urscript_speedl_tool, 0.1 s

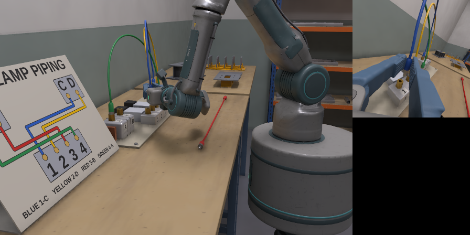R -80 240 1171, -42 0 91, 91 0 42, 13. Base. Camera 374, 0 28 96, 100 0 0

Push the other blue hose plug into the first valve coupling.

speedl(in_tool([-0.027, -0.005, 0.030, 0.00, 0.00, 0.00]), a=5)
rq_move(255)
set_base([0.000, 0.000, 0.00])
